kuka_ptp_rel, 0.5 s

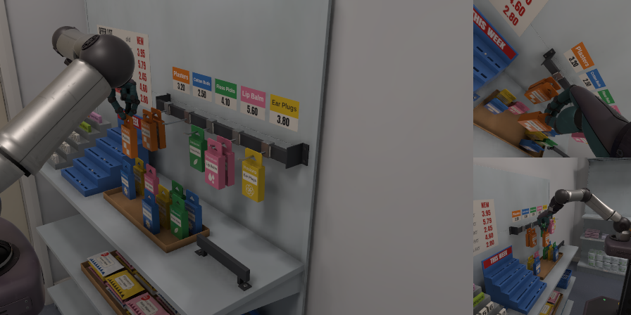R joints -6 55 81 78 -94 96 75, 519 339 291, 2 -26 -97, 100 0 3, 0, tips 15 40 124, 24 53 126, 7 53 125, -10 42 56, -22 42 51. Torso joints 680. Base. Camera -1 -759 642, 60 71 -37, 77 -64 1

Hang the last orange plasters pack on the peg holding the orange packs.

PTP_REL {A1 -4.96, A2 2.16, A3 -3.08, A4 -9.67, A5 -1.54, A6 -1.28, A7 -5.09}
